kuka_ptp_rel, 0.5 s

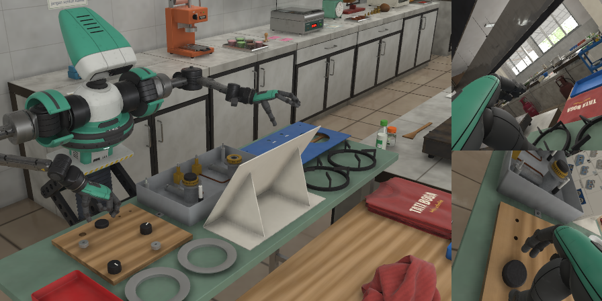R joints 99 94 -94 127 112 -57 -45, 387 -257 52, -1 0 -100, 35 94 0, 58, tips 15 10 124, 24 83 126, 6 83 125, -10 41 65, -21 39 59. L joints 120 101 -106 122 12 -49 78, 556 495 223, 64 30 -71, -64 -30 -71, 96, tips 15 12 123, 21 -106 124, 4 -106 125, -13 -107 122, -28 -104 102. Torso joints 189. Base. Camera 1590 -1054 872, -60 70 -40, 76 65 0

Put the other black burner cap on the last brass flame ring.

R: PTP_REL {A1 -2.42, A2 -0.82, A3 -1.62, A4 -0.90, A5 -1.27, A6 3.10, A7 -1.58}
R: GRIP(57.7)
L: PTP_REL {A1 -0.01, A2 -0.12, A3 -0.03, A4 -0.08, A5 -0.01, A6 -0.03, A7 0.04}
